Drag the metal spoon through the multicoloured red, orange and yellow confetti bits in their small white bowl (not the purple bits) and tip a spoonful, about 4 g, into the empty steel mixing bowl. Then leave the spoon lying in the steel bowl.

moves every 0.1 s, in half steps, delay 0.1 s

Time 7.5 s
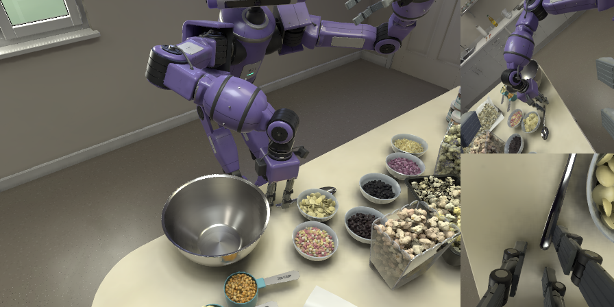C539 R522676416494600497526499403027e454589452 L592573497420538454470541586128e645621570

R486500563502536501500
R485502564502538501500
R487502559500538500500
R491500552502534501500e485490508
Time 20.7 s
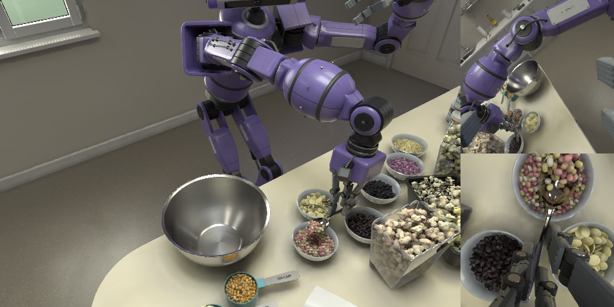C539 R562658389489599492436500577009e510588455 L592573497420538454470541586128e645621570

R488478499500504500500
R482470499500506500500
R474460497500510500500
R468456497500512500500
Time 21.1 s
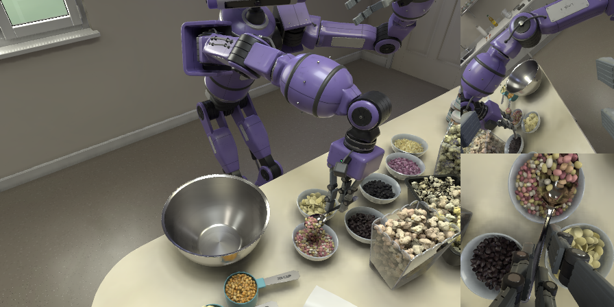C539 R560654389489599492438500578009e508585455 L592573497420538454470541586128e645621569

R459458498500512500500
R452462499499514502500
R445470496501516502500
R441476495502516501500
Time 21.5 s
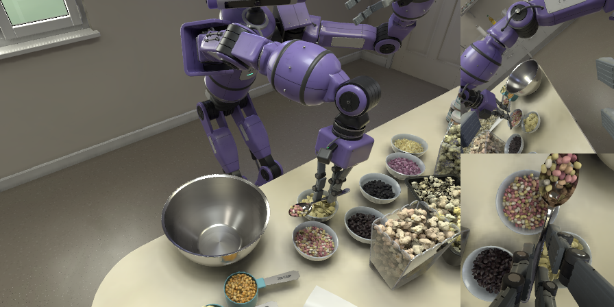C539 R550644389488599492447500585009e500579455 L592573497420538454470541586128e645621570

R434484497501516498500
R430488498501518498500
R428492498501518498500
R428494496501516498500
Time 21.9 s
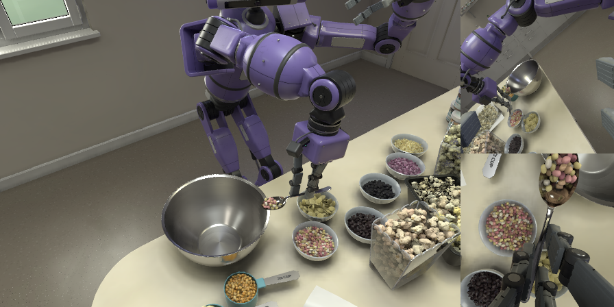C539 R538640388488599494456500590009e487574454 L592573497420538454469541586128e645621570

R426498495502516499500e434502497
R426500497502518499500e431514494
R426502497501518498500e434510499
R428502496501516496500e443502504
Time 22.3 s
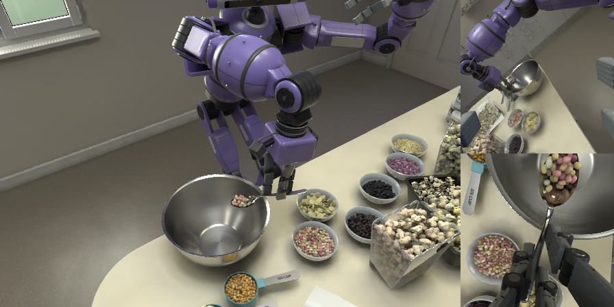C539 R520639387489599496470500596009e472574454 L592573497420538454469541586128e645621570

R438500497503514497500
R452500499502510499500
R467500499500506500500
R480500498500504500500
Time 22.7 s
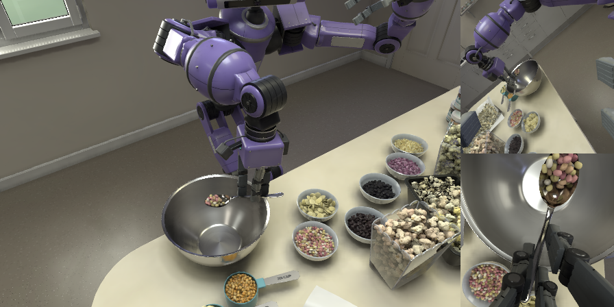C539 R507640386492600499480500598009e461574455 L592573497420538454470541586128e645621570

R490500499
hold
hold
R500502500499502496500
